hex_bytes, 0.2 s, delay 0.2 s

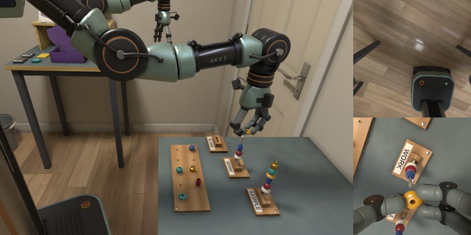R 207 363 524, 0 100 0, 84 0 54, 10, tips 0 -15 129, 12 12 130, -12 12 131. L -53 295 1184, 0 100 0, 46 0 -89, 126, tips 0 75 145, 12 -74 147, -12 -74 147. Base. Camera 502, 2 52 85, 100 -4 0

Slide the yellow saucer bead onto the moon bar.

8237F5834800800800FFF800800800800800800800800800800800800800800800000800800800800800800800800800800800800
